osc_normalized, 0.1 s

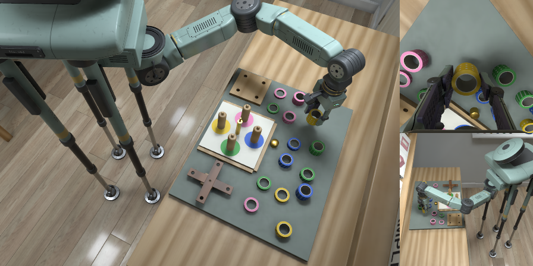R 789 -136 959, 1 0 -100, 34 -94 1, 44. Base. Camera 419 -686 1819, -2 48 -88, 100 3 0

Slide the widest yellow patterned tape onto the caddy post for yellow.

[-0.137, -0.008, 0.054, 0.000, 0.000, 0.000, 0.35, 0.000, 0.000, 0.000]
